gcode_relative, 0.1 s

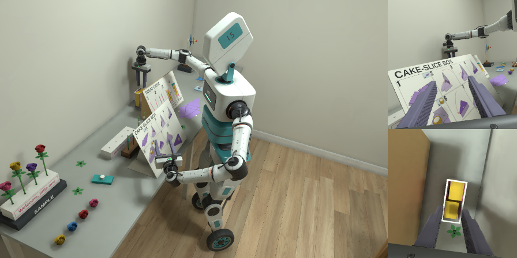R 432 -619 171, 0 0 -100, 78 -62 0, 37. L 422 137 223, 0 -100 7, -100 0 0, 64. Base. Camera 691 1330 1175, -28 -77 -57, -96 27 10

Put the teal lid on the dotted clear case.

T1 G91 G1 X6.9 Y10.1 Z17.6
